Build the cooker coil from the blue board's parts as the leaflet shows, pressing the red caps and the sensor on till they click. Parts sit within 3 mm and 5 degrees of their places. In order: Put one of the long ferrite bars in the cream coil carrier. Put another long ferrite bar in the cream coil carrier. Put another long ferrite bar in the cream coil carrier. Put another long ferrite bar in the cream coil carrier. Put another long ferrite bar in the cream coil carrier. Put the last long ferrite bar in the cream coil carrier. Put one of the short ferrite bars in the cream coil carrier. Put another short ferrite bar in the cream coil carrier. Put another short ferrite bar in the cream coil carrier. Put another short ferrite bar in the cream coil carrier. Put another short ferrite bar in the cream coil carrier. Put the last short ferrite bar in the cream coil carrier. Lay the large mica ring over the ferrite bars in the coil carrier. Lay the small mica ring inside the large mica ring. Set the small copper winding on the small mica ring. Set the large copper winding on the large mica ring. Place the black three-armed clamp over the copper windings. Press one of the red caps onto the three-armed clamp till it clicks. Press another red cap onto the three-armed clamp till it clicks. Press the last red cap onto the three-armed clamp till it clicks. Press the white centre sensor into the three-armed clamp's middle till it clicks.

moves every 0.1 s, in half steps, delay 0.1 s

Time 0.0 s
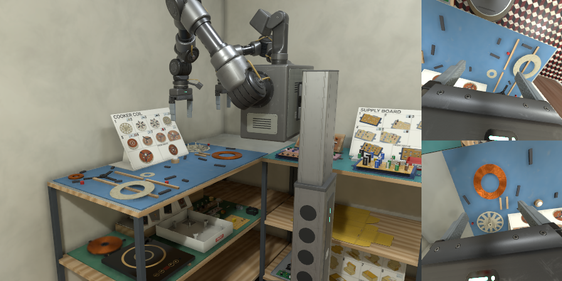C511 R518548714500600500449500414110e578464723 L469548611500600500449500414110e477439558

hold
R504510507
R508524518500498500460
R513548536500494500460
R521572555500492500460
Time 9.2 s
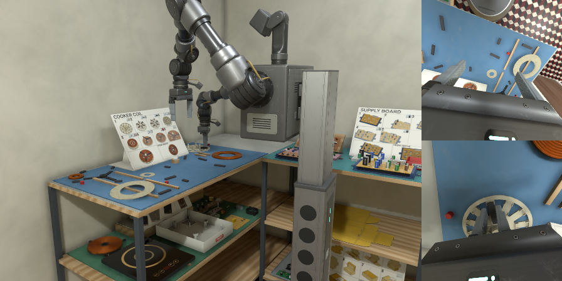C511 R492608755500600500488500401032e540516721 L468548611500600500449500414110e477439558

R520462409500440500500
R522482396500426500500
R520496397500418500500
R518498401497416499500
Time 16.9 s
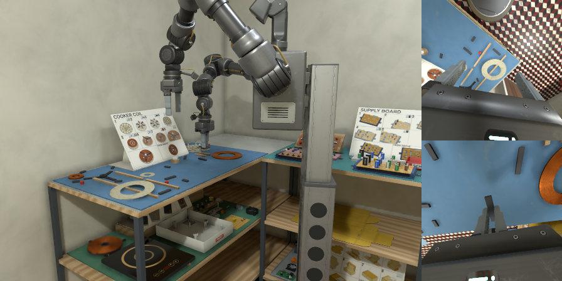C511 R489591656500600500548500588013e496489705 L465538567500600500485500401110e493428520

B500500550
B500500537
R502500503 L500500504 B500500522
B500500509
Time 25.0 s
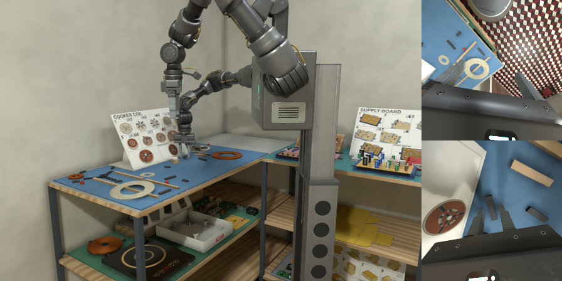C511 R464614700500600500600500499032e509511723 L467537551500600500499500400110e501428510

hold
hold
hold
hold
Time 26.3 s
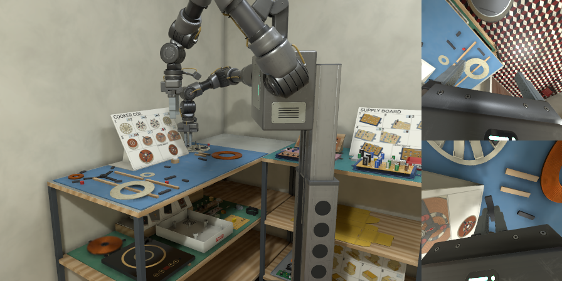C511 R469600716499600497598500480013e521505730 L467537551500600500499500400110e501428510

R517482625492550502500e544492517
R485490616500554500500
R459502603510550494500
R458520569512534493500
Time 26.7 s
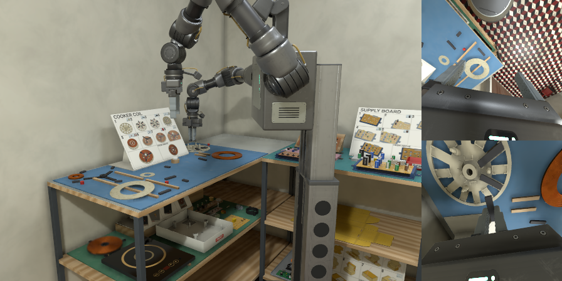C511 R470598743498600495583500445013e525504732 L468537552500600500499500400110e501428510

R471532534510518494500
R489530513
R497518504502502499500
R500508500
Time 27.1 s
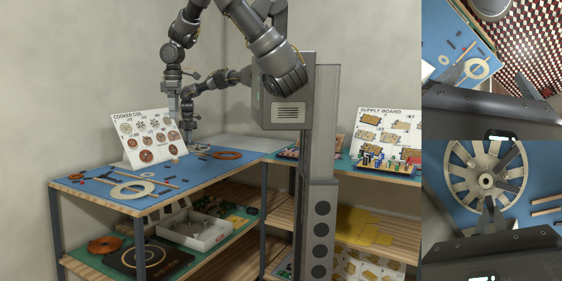C511 R466603748500600500578500438013e518507729 L467538551500600500499500400110e501428510

R499506498
hold
hold
hold
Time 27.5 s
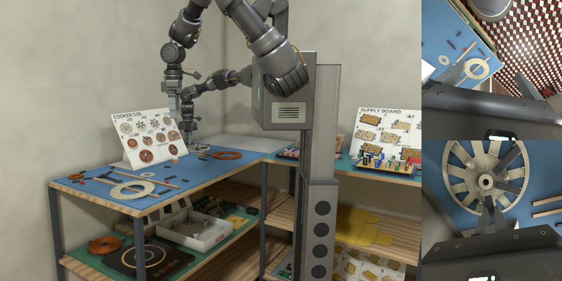C511 R466604748500600500578500438013e518508728 L467538551500600500499500400110e501428510

hold
hold
hold
R501516497
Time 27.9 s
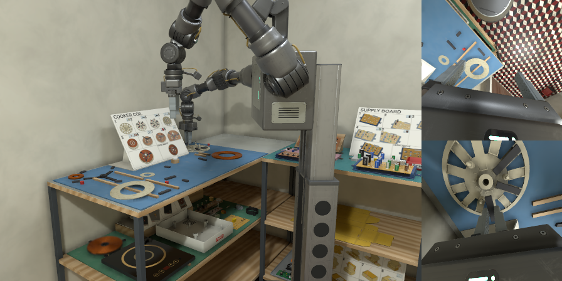C511 R466604748500600500578500438013e517508728 L468537551500600500499500400110e501428510

R500532496
R501538497
R500532500
R500524500
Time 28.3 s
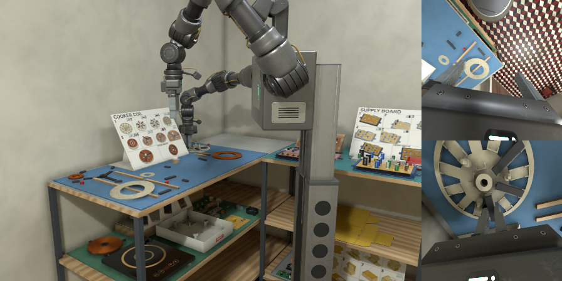C511 R466611748500600500578500438013e516512727 L467537551500600500499500400110e501428510

R502516499
R501508497
R500504500
R500502500
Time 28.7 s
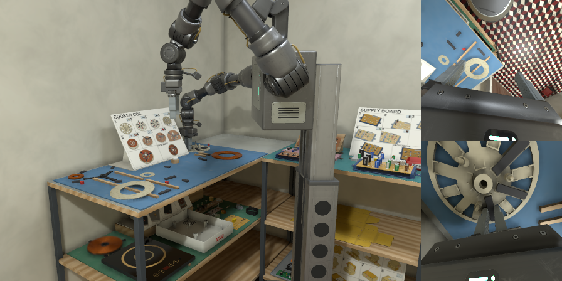C511 R466613748500600500578500438013e515513727 L467537551500600500499500400110e501428510

hold
hold
R502500499500500500510
R502500499500500500507
hold
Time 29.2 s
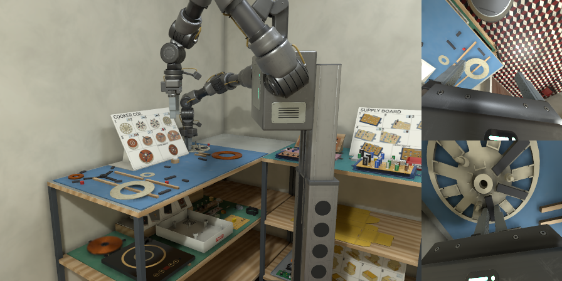C511 R466613748500600500578500438013e515513727 L467537551500600500499500400110e501428510

hold
hold
R498502501
R498490501
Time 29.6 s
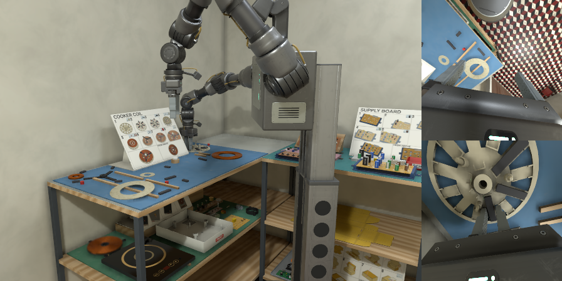C511 R466613748500600500578500438020e515513727 L468537551500600500499500400110e501428510

R500468500
R512448480497502504512
R532440446492506507500
R543448412489506509500
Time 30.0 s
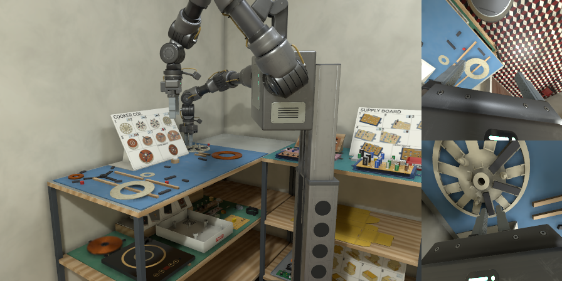C511 R469605743498600498577500436025e524508731 L467538552500600500499500400110e501428510

R536462384490506508500e564478528
R517476367
R496486361501502497500
R481492359505502493500
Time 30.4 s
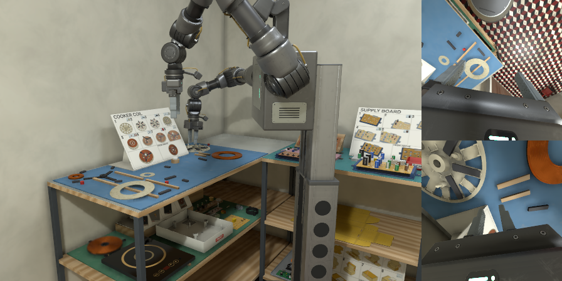C511 R473599718495600495575501434032e530505734 L468537552500600500499500400110e501429510

R471496358507500492500
R471498363507500492500e396498448
R472500364506498494500e390498438
R471504365506498494500e390502426
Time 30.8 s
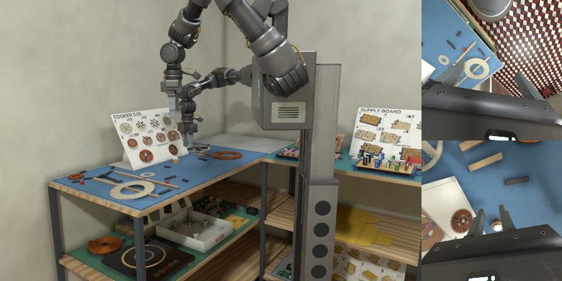C511 R467598689500600501575500434032e510505724 L467537551500600500499500400110e501428510

R471508365e391496416
R471510363501500497500e396494407
R472514364e406502401
R476514362
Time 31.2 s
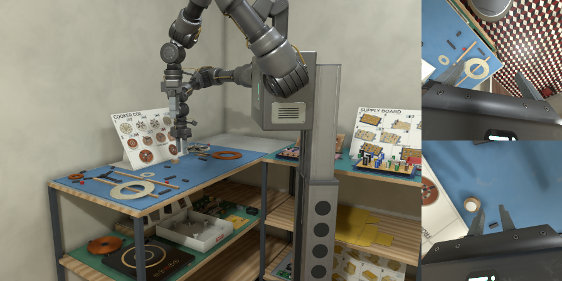C511 R461601662502600503576500435032e489505706 L467537551500600500499500400110e501429510

R478510361498502501500
R480508362
R479504360497504502500e440508384
R483504363497504502500e450490381
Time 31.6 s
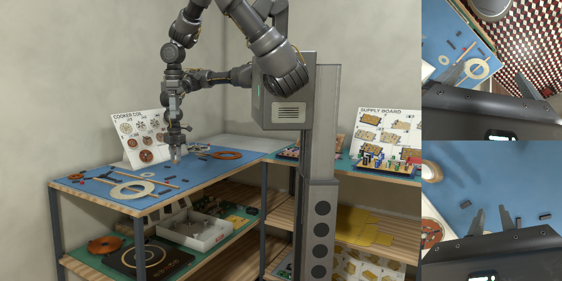C511 R457602633502600502574500433032e475508683 L467537551500600500499500400110e501429510

R484502369497504504500e458490384 Le500500500
R487508395e473506407
R493522433498502501500e487520439 Le505506497
R494520469
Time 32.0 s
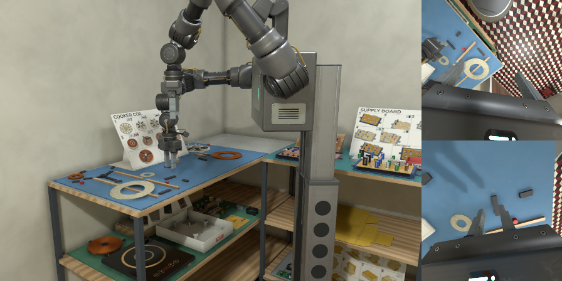C511 R454605611501600501573500432032e468509663 L468538551500600500499500400110e502429510

R498516492
R500512500
hold
hold
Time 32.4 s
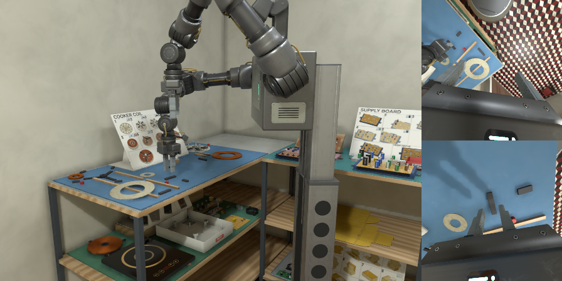C511 R453607610500600500573500431032e468510662 L467537552500600500499500400110e501429510

R502500499
hold
R501502502
R500512500500502500500
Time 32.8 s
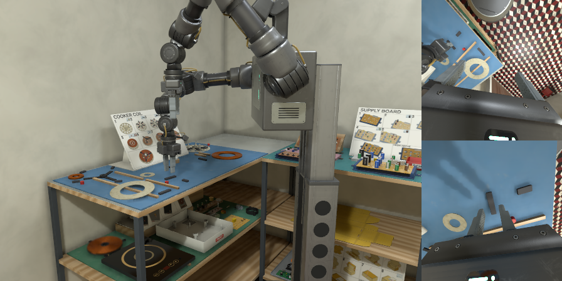C511 R454607610500600500573500432032e468510662 L467537551500600500499500400110e501429510

R501524497
R503528496500502500500
R502524499
R500518500
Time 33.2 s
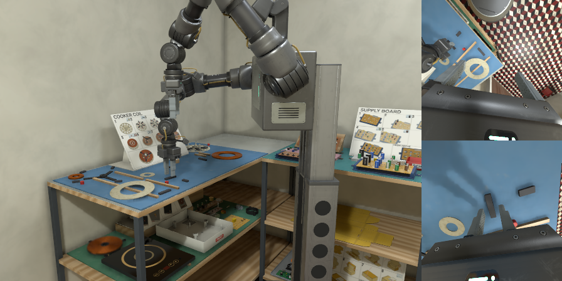C511 R454612610500600500572500431032e468513661 L467537551500600500499500400110e501429510

R500516500
R500510500
R500504500500500500476
hold
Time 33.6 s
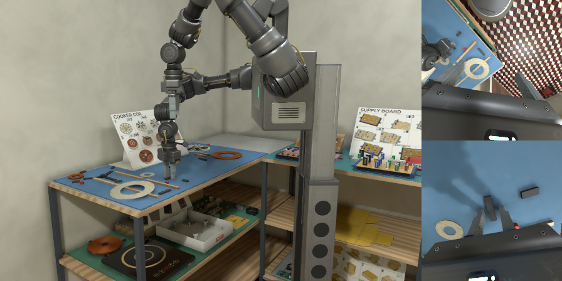C511 R454614610500600500572500431031e469516660 L467537551500600500499500400110e501428510

R500500500
hold
R500496500
R500478500
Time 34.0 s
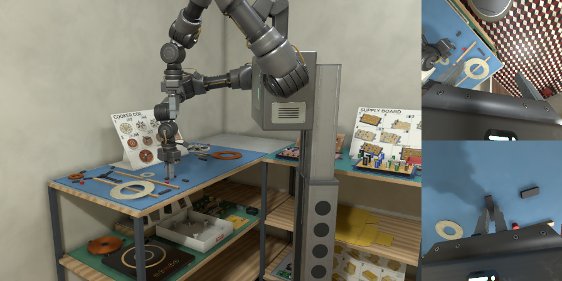C511 R454614610500600500572500431013e469516660 L467537551500600500499500400110e501429510

R500454509500502500500
R505442545502508499500
R511442590503514498500e516454583
R514452620503518496500e530456607
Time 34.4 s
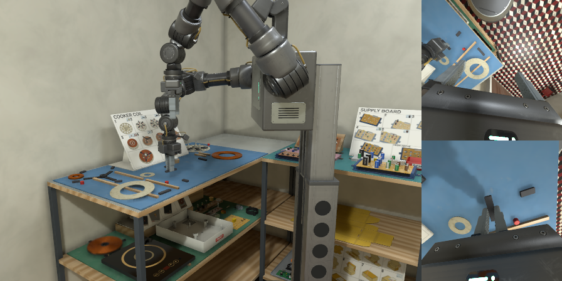C511 R454605615501600501569500428013e469511665 L467538551500600500499500400110e501429510

R515464634503522496500e541466615 Le500498500
R515476638503526496500e550478614
R517484637501528497500e559484614
R517490637502530499500 Le500500500
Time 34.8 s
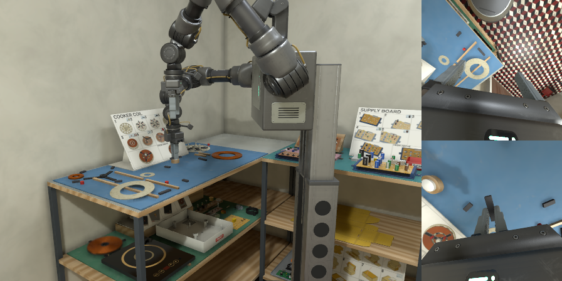C511 R458598646503600502554500416013e480503694 L467537552500600500499500400110e501428510

R518496639500532500500
R520500638501532502500
R521496637500530504500e587490591
R526494637498526505500
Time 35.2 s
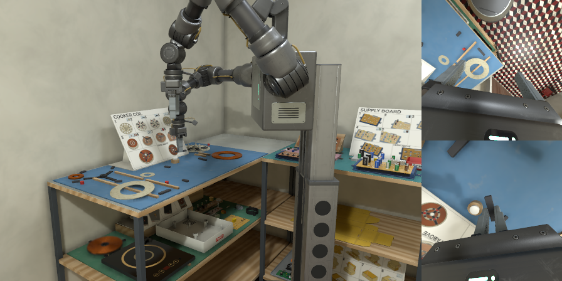C511 R461598671503600501537500407013e492503710 L467537551500600500499500400110e501429510

R527486634497522506500
R529480635498518508500
R530476632499514510500
R531476634500514509500
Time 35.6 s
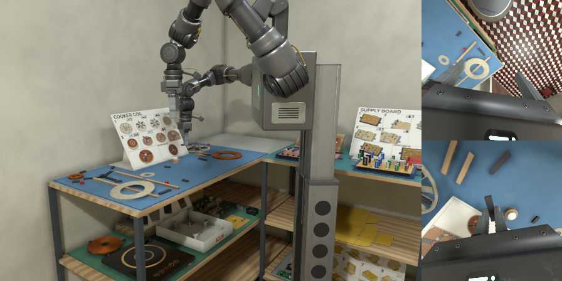C511 R468594703496600499522499402013e519501730 L467537551500600500499500400110e501429510

R527478634500514509500
R516486635501516506500e567496522
R503496636501520502500
R485508637501524497500
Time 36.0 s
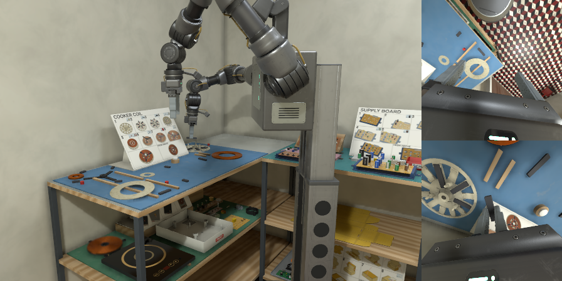C511 R471591731492600499510500400013e533501735 L468537551500600500499500400110e501429510

R471520628502526495500
R462528608502524492500
R460532584502522492500e400512455
R461532565502518492500
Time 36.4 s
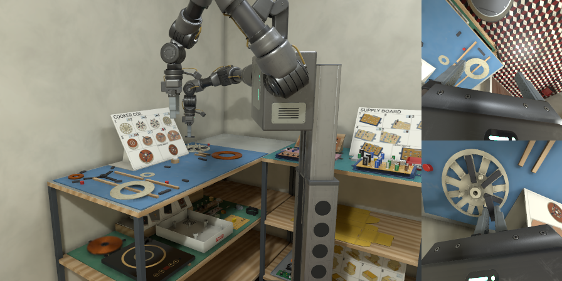C511 R466595752496600499495499400013e524503732 L467537552500600500499500400110e501429510

R470532549502514495500
R480536530501510497500
R489528513
R495518503
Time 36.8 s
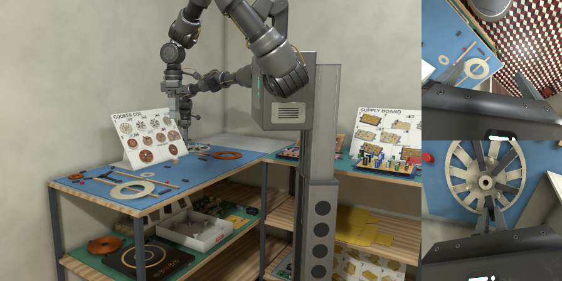C511 R461602761500600500485499401013e506510721 L467538551500600500499500400110e501428510

R499510498
R499504498
R499502498
hold
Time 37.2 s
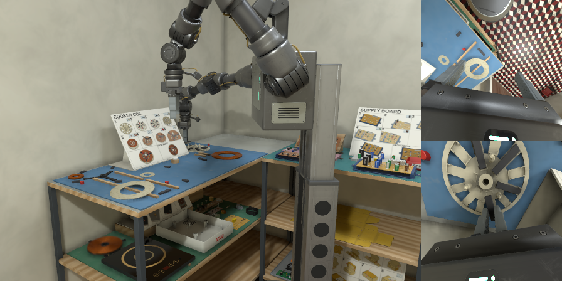C511 R461604761500600500485500401013e504513719 L468537551500600500499500400110e501428510

hold
hold
R500516500
R499532498
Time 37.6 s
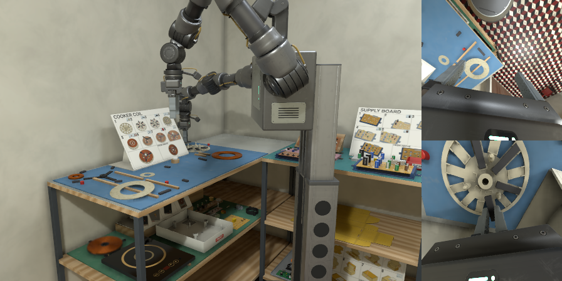C511 R461605761500600500485500401013e503514719 L468537551500600500499500400110e501428510

R498538497
R497532499502500499500
R500524500
R500516500
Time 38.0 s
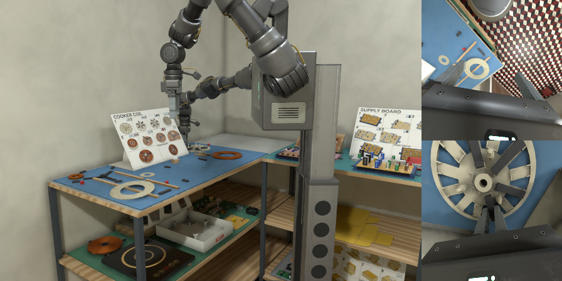C511 R461612761500600500485500401013e501520716 L467537552500600500499500400110e501428510

R500508500
R500504500
hold
hold
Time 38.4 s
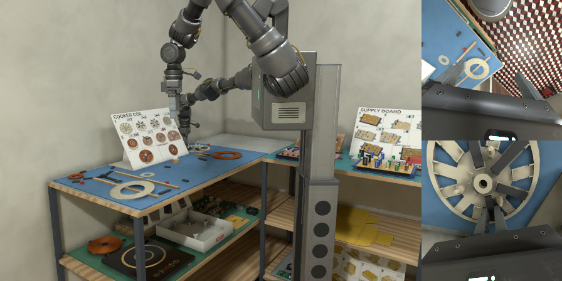C511 R460613761500600500485500401013e500522715 L467537551500600500499500400110e501428510

R500502500500500500510
R500502500500500500506
hold
R502502499
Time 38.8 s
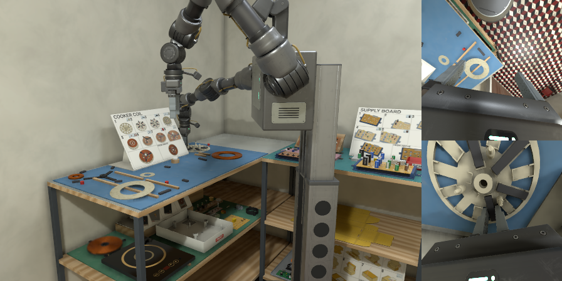C511 R460613761500600501485501401023e500522715 L468537551500600500499500400110e501428510

R500500500 L497502499500498500500
R500480500 L496516489500492500500e483514482
R503460498498500501513 L493530474500482500500e468530463
R515452478499496503500 L488544458500472500500e456546449
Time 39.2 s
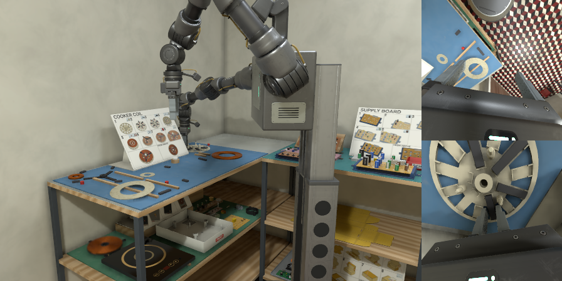C511 R461610761500600500485500401019e502518717 L467540549500600500505500400110e498431507

R526456456500492504500 L486550450500466500500e453554441
R532456446501490506500 L486556450500462500500e453562437
R534466426501488506500 L483564445500452500500e449580425
R534476401500484504500 L478576432500440500500e448604410
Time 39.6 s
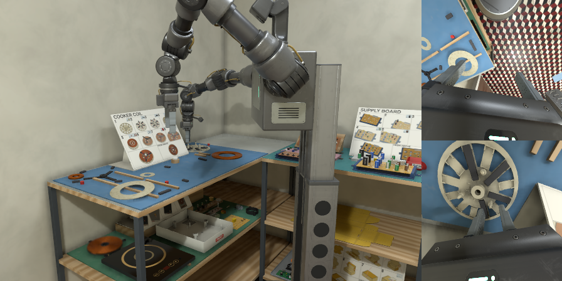C511 R467602750496600501492501400032e521507731 L463552539500600500533500405110e488445494

R525484376499482503500 L473588423500430500500e452624398
R514488361497482499500 L472592417500424500500e466624407
R503490357498482497500 L473594414500422500500e483610420
R496496358499482494500 L474594416500424500500e496600427
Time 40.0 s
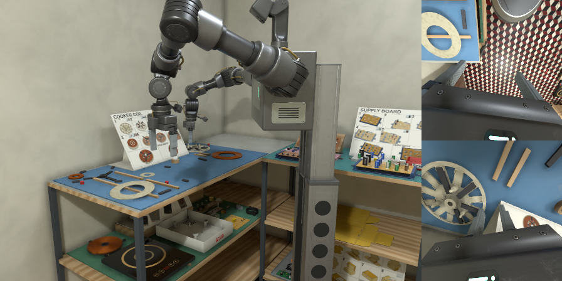C511 R470599728495600501503501400032e529505734 L459568525501600500571500430110e481464479

R492500358498484492500 L475590422498430501500e501590440
R486500359498484492500 L477580430498442501500
R484500360500484491500 L480564444499458503500
R486500359501482493500 L487544459501472502500e509548470
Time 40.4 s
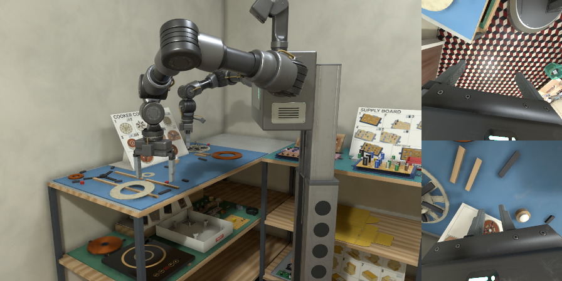C511 R467598696500600501516501401032e513505726 L453587508500600500596500472110e481485465

R486500359500482496500e406500433 L493524479501484502500e508534477
R487500361500480496500e404484423 L498508492e502518492
R487498361498480497500e407484415 L500500500498500501500e498508501
R489498364499478498500e414492408 Le497502504
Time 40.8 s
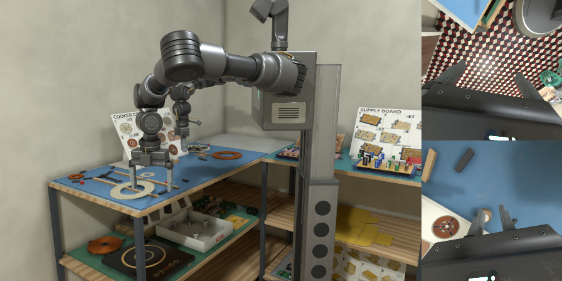C511 R465598670503600501528501404032e498504715 L452590505500600500598500479110e482489462

R490500363498476501500e421502407
R491498361499474503500e426504399
R493498360497474504500e433506393
R491498361497474504500e442506388
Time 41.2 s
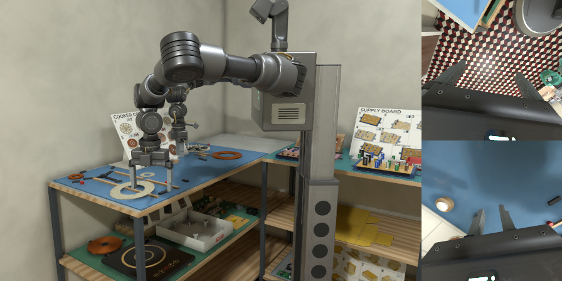C511 R462598638502600501546500411032e478504690 L452590505500600500598500479110e482490462

R488500360496474505500e449508384
R490506363497474504500e457508377
R487504361498474501500
R487506361498476501500
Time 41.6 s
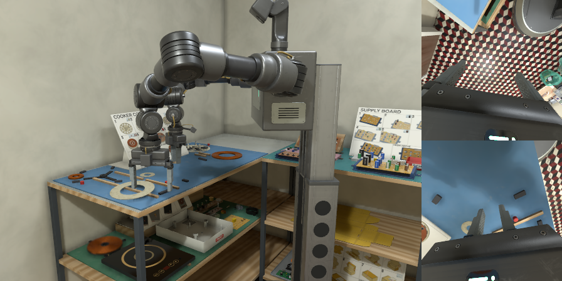C511 R460598609500600500562500421032e468505664 L452590505500600500598500479110e482489462

R485510362498478501500
R483512363500478500500
R482514366500478500500e504508360
R483514375500480500500e514506364
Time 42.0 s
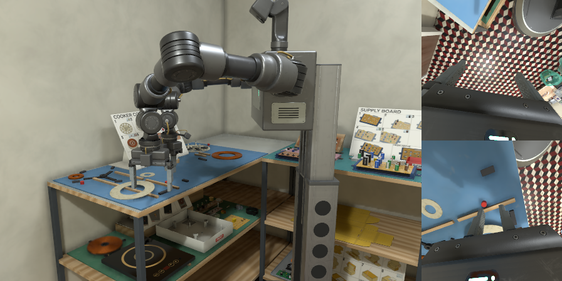C511 R457600584500600500572500431032e466508643 L452590505500600500598500479110e482490462

R487520402500484500500
R492528440500490500500
R495528475
R497518495
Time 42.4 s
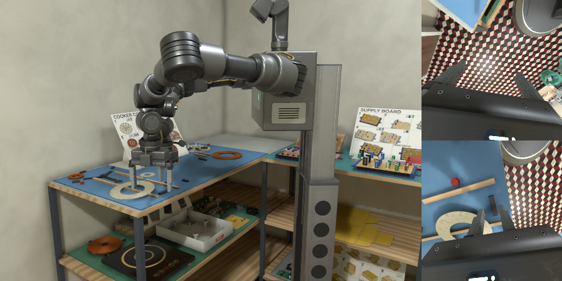C511 R454606566501600500579500438032e470511619 L452590505500600500598500479110e482490462

R499510503
hold
R500500500
hold
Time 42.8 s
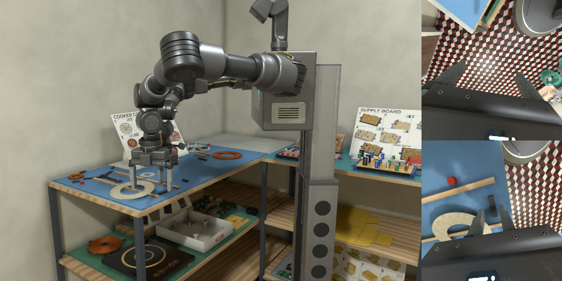C511 R454607566500600500579500438032e470512619 L452590505500600500598500479110e482490462

hold
R501512497
R502524495
R502528495
